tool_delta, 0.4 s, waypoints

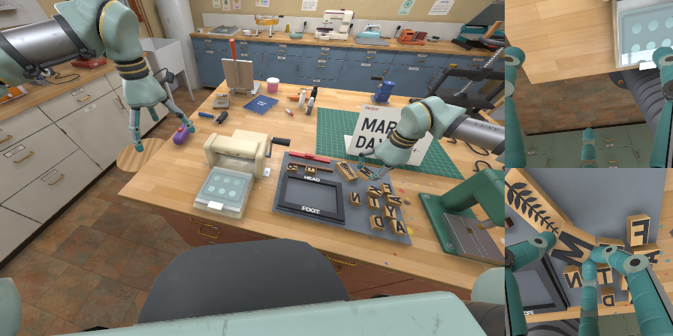R 435 472 383, 0 100 0, 56 0 -83, 30, tips 0 -49 146, 9 5 146, -8 6 147. L -261 294 406, 0 100 0, 100 0 9, 142, tips 0 82 147, 71 -41 147, -71 -41 147. Base. Camera 558, 0 75 66, 100 0 0

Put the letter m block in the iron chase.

R373465504500499583485t500508499i500497500m500496500 L500500500500500500500 B500500500
